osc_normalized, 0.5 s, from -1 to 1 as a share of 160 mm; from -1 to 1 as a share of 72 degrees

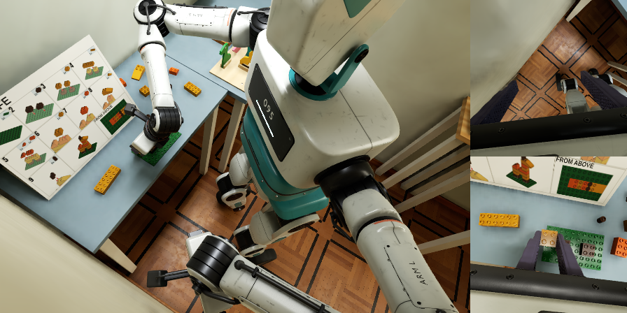R 421 -196 81, 30 -32 -90, -74 -67 -1, 30. L 355 261 235, 0 0 -100, 0 -100 0, 128. Base. Camera 412 307 927, -29 -40 -87, -93 33 16

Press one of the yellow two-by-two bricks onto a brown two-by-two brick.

[-0.192, -0.096, -0.086, -0.001, -0.001, -0.014, 0.68, 0.000, 0.000, 0.000, 0.000, 0.000, 0.000, -1.00, 0.000, 0.000, 0.000]
